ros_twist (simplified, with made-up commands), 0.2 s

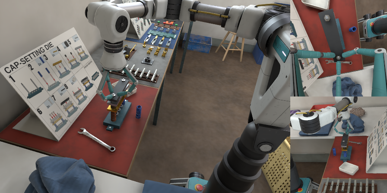R 535 16 122, 0 0 -100, -72 70 0, 23, tips 0 -18 167, 16 9 167, -15 9 167. Base. Camera 313 574 597, 15 -79 -60, -96 -25 9

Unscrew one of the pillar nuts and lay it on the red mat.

twist: {linear: {x: 0.003, y: 0.002, z: 0.000}, angular: {x: 0.00, y: 0.00, z: 0.00}}
gripper: {position: 0.016}
thumb: {thumb_x: 0.000, thumb_y: 0.002, thumb_z: -0.002}
index: {index_x: -0.002, index_y: -0.002, index_z: 0.002}
middle: {middle_x: 0.002, middle_y: -0.004, middle_z: 0.002}
cmd_vel: {linear: {x: 0.000, y: 0.000}, angular: {z: 0.00}}
